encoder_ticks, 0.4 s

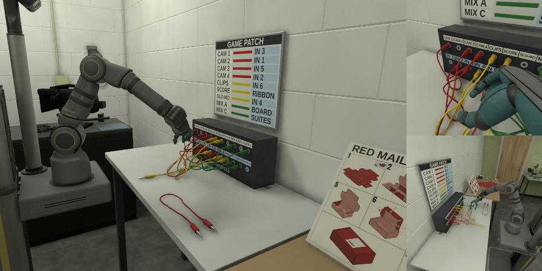R joints 17 19 -18 108 -113 -67 118, 469 -65 163, -9 66 -75, 99 12 -1, 17, tips 12 19 104, 13 60 105, 5 37 62. Torso joints 534. Base. Camera -21 -1065 459, 50 83 -24, 86 -51 1
2242,2264,1840,3277,759,1285,3389,17,12,19,104,13,60,105,5,37,62,534,0,0,2048

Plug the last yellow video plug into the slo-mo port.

2248,2382,1873,3150,650,1104,3259,17,12,18,104,13,59,105,5,37,61,534,0,0,2048
